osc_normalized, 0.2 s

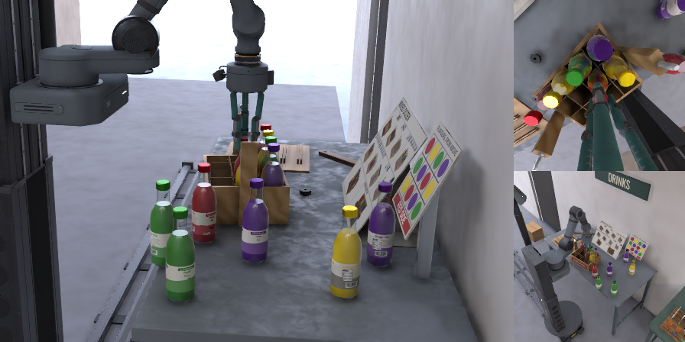R 466 101 174, 0 0 -100, 19 -98 0, 29. Base. Camera 660 -1590 660, -9 95 -31, 99 11 3

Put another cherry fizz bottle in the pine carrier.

[0.001, 0.000, -0.012, -0.011, 0.009, 0.001, 0.22, 0.000, 0.000, 0.000]
